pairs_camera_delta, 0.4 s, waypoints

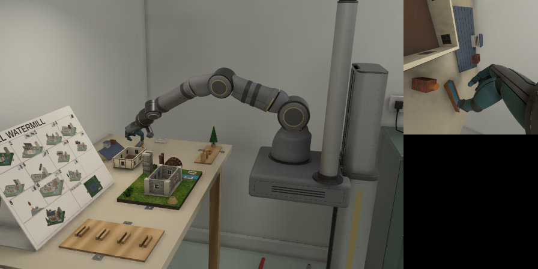R -280 20 1660, 7 59 81, -99 -4 12, 23, tips 13 15 105, 13 64 106, 5 37 62. Base. Camera 566, 1 -95 -30

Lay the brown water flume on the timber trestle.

position x=+4 y=+25 z=+36 grip=-1 thumb thumb_x=+0 thumb_y=+0 thumb_z=+0 index index_x=+0 index_y=+0 index_z=+0 middle middle_x=+0 middle_y=+0 middle_z=+0 | base forward=+0 left=+0 turn_left=+0.0
